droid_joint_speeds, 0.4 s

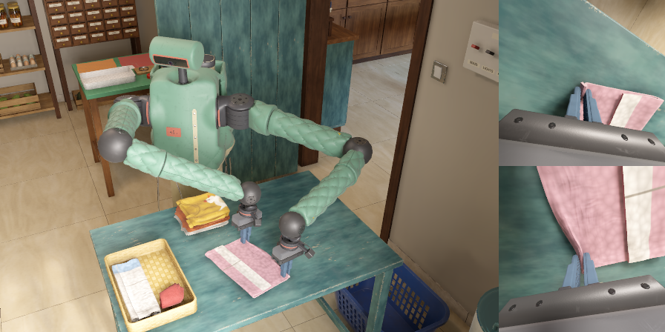R joints 106 -5 -114 100 -81 68 61, 583 276 14, 7 -8 -99, 63 -77 11, 8. L joints 79 65 -85 104 85 -80 -103, 762 422 15, 7 -8 -99, 62 -78 10, 7. Torso joints 565. Base. Camera 2047 321 1282, -84 -2 -54, -1 100 -1

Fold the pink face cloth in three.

[0.00, 0.01, 0.00, 0.00, 0.00, 0.00, -0.01, 0.95, 0.00, -0.01, 0.01, -0.01, 0.01, 0.00, 0.00, 0.96, 0.000, 0.000, 0.000, 0.000]
